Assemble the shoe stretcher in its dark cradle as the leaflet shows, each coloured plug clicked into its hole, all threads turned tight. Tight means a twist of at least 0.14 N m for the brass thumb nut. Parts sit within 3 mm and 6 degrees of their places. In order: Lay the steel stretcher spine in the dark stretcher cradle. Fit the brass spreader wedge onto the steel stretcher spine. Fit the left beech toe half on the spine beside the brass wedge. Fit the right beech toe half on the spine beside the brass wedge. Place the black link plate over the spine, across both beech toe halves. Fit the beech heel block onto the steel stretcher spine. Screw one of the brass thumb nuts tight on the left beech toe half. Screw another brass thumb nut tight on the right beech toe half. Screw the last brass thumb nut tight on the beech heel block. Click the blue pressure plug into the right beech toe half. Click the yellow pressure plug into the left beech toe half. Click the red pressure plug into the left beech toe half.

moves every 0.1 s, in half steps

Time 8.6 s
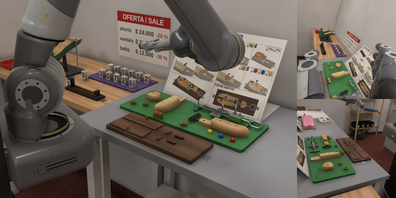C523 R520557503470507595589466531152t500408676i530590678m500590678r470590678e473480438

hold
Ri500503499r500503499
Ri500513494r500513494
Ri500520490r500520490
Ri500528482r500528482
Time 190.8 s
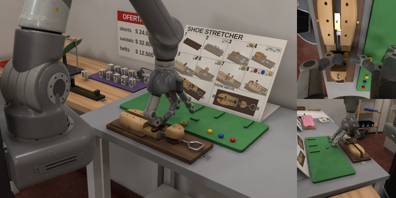C523 R514626499500600500571500571013t500480658i530616665m500516659r470618663e459482466

R501502498498576499500i500502498m500493497r500495504
R501502498500576500500
R501502498500572500500t500506497i500502498m500491496r500495503
R501502498500548500500
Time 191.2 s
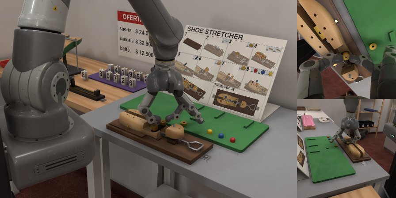C523 R514626499500600500598500521014t500480658i530612667m500517660r470613667e457482469

R500502500500518500500t500507496i500503497m500489495r500497502
Rt500508496i500504497r500498502
R500502500500500500500i500504497m500488494r500497502
Rm500489495
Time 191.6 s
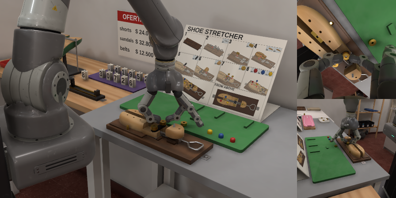C523 R514626499500600500599500513014t500480658i530612668m500517660r470608669e457482469

Rt500503498i500501499m500495498r500499500
R502502501500494500500t500499500i500499501m500501500r500503498
R502502501500470500500t500498500m500502500
R502502501500442500500t500497500i500501499m500504500
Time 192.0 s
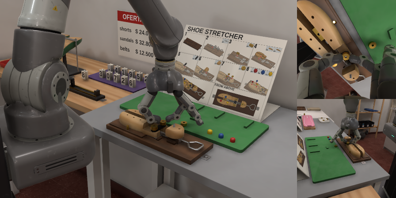C523 R514626499500600500596500529016t500479658i530610669m500517660r470610668e457482469

R500502500500426500500m500503500
R500500500500420500500
R500500500500420500500
R500500500500422500500i500502499r500501499
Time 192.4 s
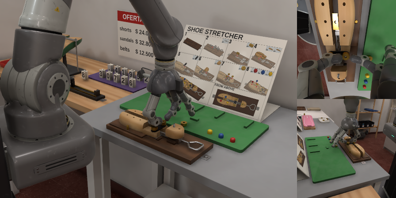C523 R514626499500600500563500578019t500477657i530611668m500520660r470610668e460482466

R500502500500448500500e502500497
R498502499500480500500t500498501
hold
Rt500502501i500508494m500498500r500514490
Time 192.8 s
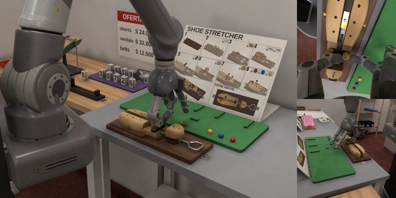C523 R514626499500600500549500587020t500477657i530613667m500520660r470611667e460482465

Rt500505500i500512490m500495500
hold
Rt500505500m500495500
Rt500500499m500498499
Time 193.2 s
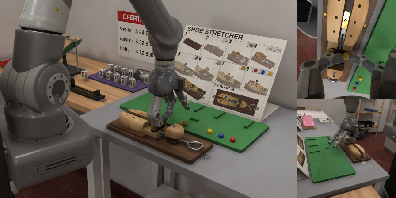C523 R514626499500600500549500587014t500480658i530622659m500517660r470623659e460481465

R502502501t500502498i500501499m500495497r500499500
R502502501500502500500i500499501r500499501
R502502501500526500500t500503499m500495498r500498501
R501500498500556500500t500504499i500499501
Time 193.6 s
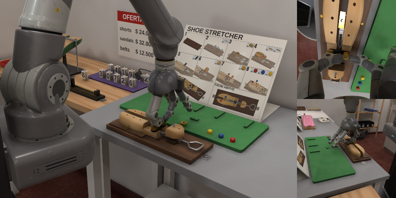C523 R514626499500600499561500580014t500479658i530621660m500516660r470620661e460482466

R501500498500570500500i500499501m500494498r500499500
R500502500500574500500t500505498i500498502r500495504
R500502500500576500500t500506498m500493497
R500502500501574498500t500506497i500497502m500492496r500495504
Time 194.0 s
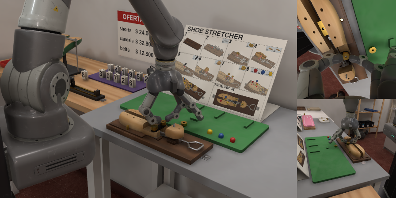C523 R514626499500600499594500535013t500479658i530619662m500516660r470616664e458482468

R500502500501550498500t500506497m500491496r500495504
Rt500507497i500498502r500495503
Ri500495504m500490495r500496503
hold
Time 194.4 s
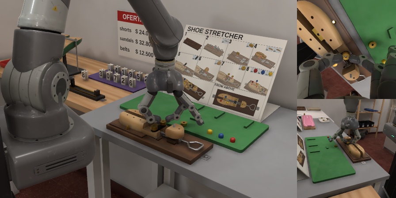C523 R514626499500600500598500521013t500479658i530615665m500516660r470611668e457482469

R500500500t500508496i500497502m500488494r500497502
hold
Rt500509495i500499501m500487493
Ri500496502m500486493r500497502
Rt500510495r500497502
R500500500500500500500t500505498i500499500m500493497r500499501
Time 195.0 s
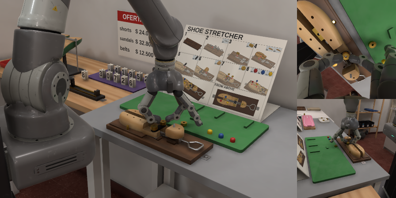C523 R514626499500600500598500522013t500479658i530609669m500516660r470606671e457482468

R502502501500498500500t500499500i500504498m500501500r500502499
R502502501500478500500t500498500m500502500
R501502503500448500500t500497500i500502499m500503500r500501499
R500502500500430500500t500497500m500503500
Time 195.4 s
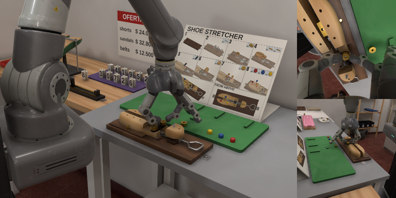C523 R514626499500600500588500547017t500478658i530613667m500518660r470608670e458482468

R500500500500422500500i500500499
R499500502500420500500t500498500i500503497
R500502500500422500500i500505496m500501500
R500502500500442500500t500498501i500505496
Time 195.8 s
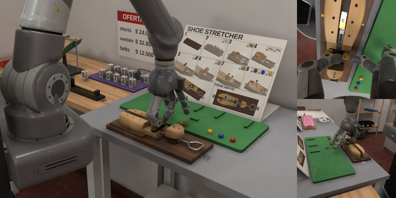C523 R514626499500600500548500588020t500476657i530610669m500519660r470608670e461481465

Rt500498501
R500500500500496500500t500498501i500505496
Rt500501500i500507495m500499500r500507495
Rt500506500i500515488m500495500r500517487
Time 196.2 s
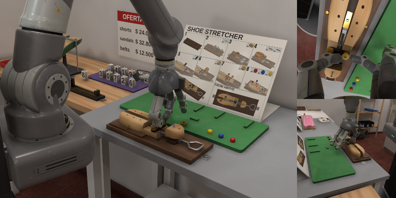C523 R514626499500600500543500590020t500476658i530612668m500519660r470611668e461481464

Rr500516488
Rm500495500
R500500500t500499500m500499500
Rt500502498i500501499m500495497r500499501
Ri500499501r500497503
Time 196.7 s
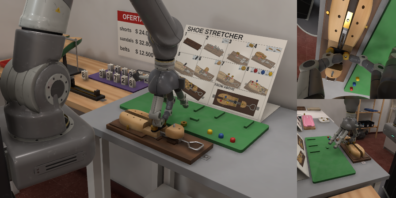C523 R514626499500600500543500590014t500479658i530623659m500516660r470625657e461481464

R500502500500520500500t500504498i500498502r500496503
R501502498500554500500r500497503
R501502498500576500500i500499501r500498502
R500502500500580500500i500498501m500494498r500495504
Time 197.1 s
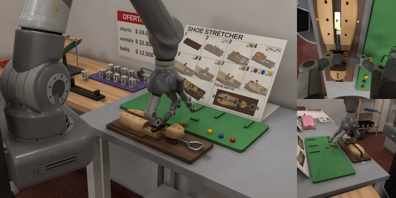C523 R514626499500600500571500571014t500479658i530621660m500516660r470621660e460482465

R500502500500582500500t500505498i500498502m500493497r500497502
R500502500500582500500e486504519
R500502500500560500500i500495504m500492497r500502498
R500502500500526500500t500506497i500497503m500492496r500504497
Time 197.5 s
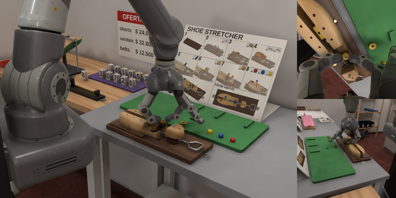C523 R514626499500600500597500523013t500479658i530619662m500516660r470613667e457482469

hold
Ri500499501m500490495r500504497
R500500500
Rt500508496m500488494r500500499
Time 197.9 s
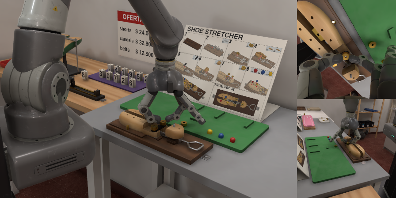C523 R514626499500600500598500521013t500479658i530615665m500516660r470616665e457482469

hold
Rt500509495i500499500m500487493r500499500
hold
R500500500500500500500t500505497m500492496r500503498
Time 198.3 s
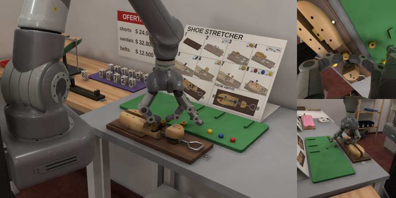C523 R514626499500600500598500521013t500479658i530614666m500516660r470609669e457482469

R500502500500498500500t500501500i500500501m500499500r500503498
R500502500500484500500t500498500i500498502m500501500
R500502500500458500500t500497500m500503500
R500502500500436500500t500496500i500500501
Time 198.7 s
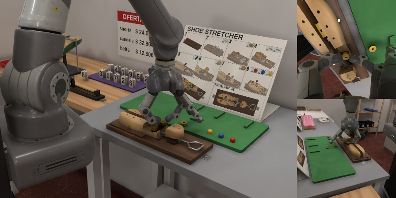C523 R514626499500600499591500542016t500477658i530613667m500517660r470612667e458482468

R500500500502426501500i500502498m500503500
R499500502502424501500t500499500i500506495m500503500r500505496
R500502500500424500500t500501500i500505496
R501502498500440500500r500504497
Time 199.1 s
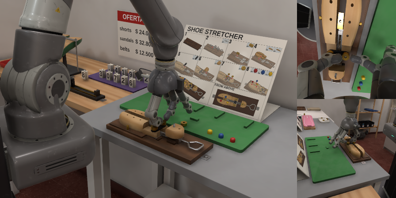C523 R514626499500600500553500585020t500477657i530614666m500520660r470616664e461482465

R501502498500470500500t500500501
hold
R500500500
Rt500505500i500508493m500495500r500507493
hold
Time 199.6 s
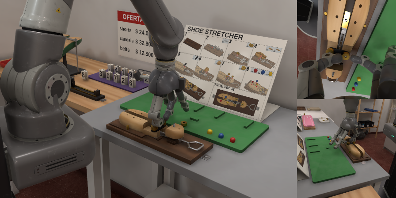C523 R514626499500600500547501588019t500478658i530617664m500520660r470618663e461482464

Rt500505500
Rt500499500m500495500
Rt500502498i500503497m500495497r500504496
Ri500501499r500503497
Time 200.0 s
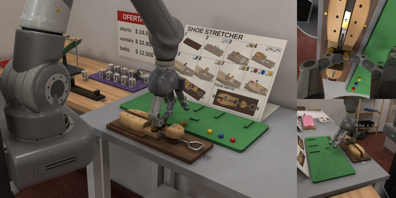C523 R514626499500600500547500588014t500479658i530621660m500516660r470619662e461481464

R500502500500514500500t500504498i500499500r500502498
R500502500500546500500m500496499r500502498
R500500500500568500500i500501499
R500502500500576500500t500505498i500502498m500494498r500503498
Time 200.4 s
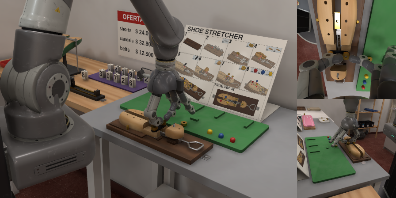C523 R514626499500600500571500571014t500479658i530616664m500516660r470616664e460482465

R500502500500578500500
R500502500500576500500t500506498i500502498m500493497r500502498
R500502500500562500500t500506497i500503498m500492496e487504518
R500502500500532500500t500506497m500492496r500498501
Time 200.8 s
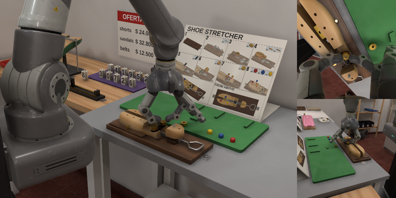C523 R514626499499600500597501524013t500479658i530614666m500516660r470618663e458482468

R502502501t500507497i500503498m500491496r500495503
Rm500490495r500494505
Rt500508496m500489495r500493505
R500500500i500499501
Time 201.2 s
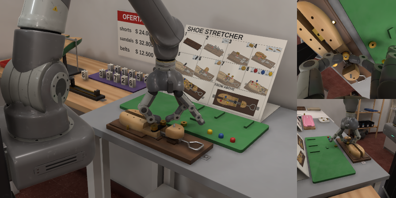C523 R514626499499600500598501521013t500479658i530617664m500516660r470613667e458482469

Rt500509495m500488494r500499501
Ri500498501m500487493r500498501
hold
Rt500506497m500491496r500499500
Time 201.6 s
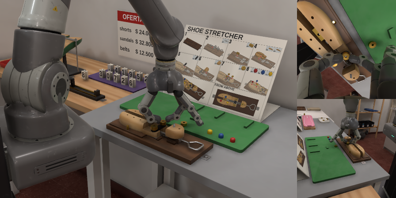C523 R514626499500600500598500521013t500479658i530612668m500516660r470608670e457482468

R502502501500498500500t500502499i500504497m500498499r500502499
R502502501500488500500t500499500m500501500
R502502501500462500500t500497500m500503500
R502502501500438500500t500496500m500504500
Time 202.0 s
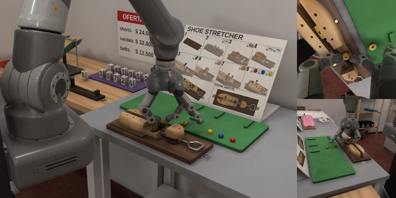C523 R514626499499600500594501535015t500479658i530612667m500516660r470611668e458482468

R500502500501428498500t500497500
R500500500501426498500t500498500
R500500500500424500500
R500502500500434500500t500498501
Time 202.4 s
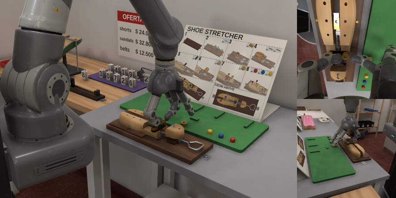C523 R514626499500600500560500580020t500476657i530613667m500520660r470611668e461482465

R500502500500464500500
hold
R499500497500500500500t500498501
Rt500505500i500512490m500495500r500514488
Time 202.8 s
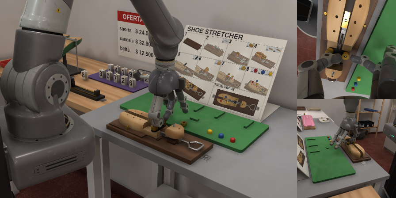C523 R514626499500600500546500589021t500476658i530613667m500520660r470611668e461482464

R500502500
Rt500505500
Rt500504500m500495500
Rt500502499i500501499m500495498r500501500
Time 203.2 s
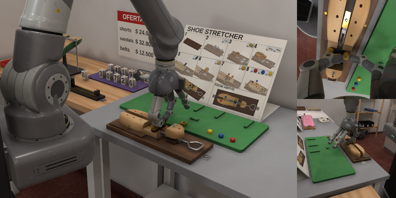C523 R514626499500600500547500588014t500479658i530624658m500516660r470624657e461482464

Ri500498501r500498502
R500502500500510500500t500502498i500497502r500496504
R500502500500538500500i500498501
R500502500500564500500i500501499m500496498
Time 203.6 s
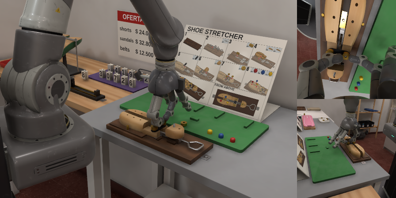C523 R514626499500600500557500582014t500478658i530617664m500516660r470619662e461482465

R500502500500576500500
R501502498500578500500
R501502498500578500500
R501502498500568500500r500501499e487504518
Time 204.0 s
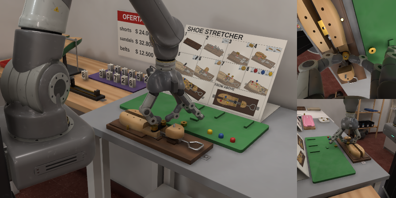C523 R515626499500600500593500537014t500478657i530616664m500515659r470618663e459482467

R500502500500538500500t500505499i500503498m500494498
R499502502500512500500
hold
Rt500506498m500493497r500502499
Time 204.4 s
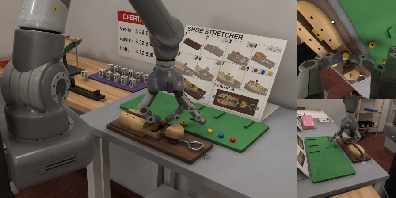C523 R514626499500600500598500520014t500479658i530618663m500515660r470616664e457482469

R500500500t500506497i500499500m500492496
hold
Rt500507496i500497502m500491495r500499501
Ri500493505m500490495r500496503
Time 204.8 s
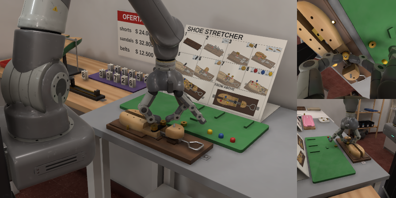C523 R514626499500600500598500521013t500479658i530617663m500515660r470618663e457482469

Rt500506497i500495504m500492496r500497502
R500502500500498500500t500502499i500499500m500497499r500499500
R500502500500492500500t500499500i500504497m500501500r500503498
R502502501500468500500t500497500m500502500
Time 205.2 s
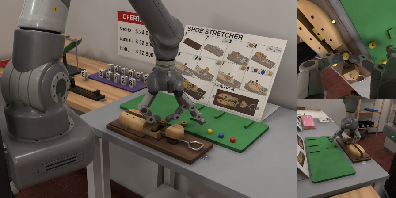C523 R514626499500600500597500524014t500479658i530613666m500515660r470615665e458482468

R501502503500444500500t500496500m500504500
R500502500500432500500
R500500500500430500500
R500500500500428500500
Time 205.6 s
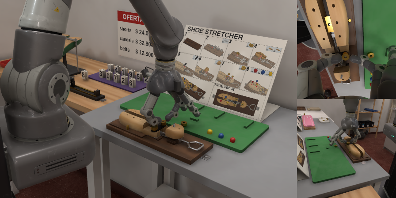C523 R514626499500600500575500566020t500476658i530616664m500519660r470617663e460482466

R499502497500432500500
R499502497500460500500
R500502500502488501500t500498501
hold
